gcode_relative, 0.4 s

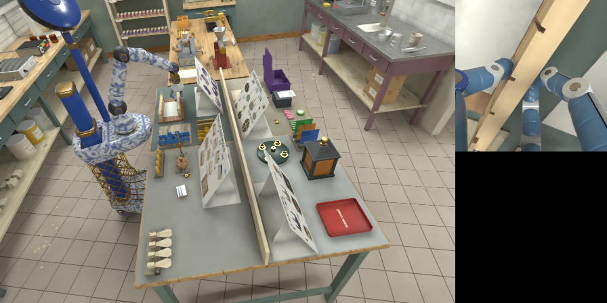R 469 89 87, 1 8 -100, 98 -20 -1, 10, tips 0 -28 146, 4 3 147, -6 3 146. Base. Camera 295 -1551 1095, 21 69 -70, 94 -34 -6

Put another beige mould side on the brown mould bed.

G91 G1 X0.1 Y-0.2 Z-9.6 A0.0 B0.0 C0.0 S14.4
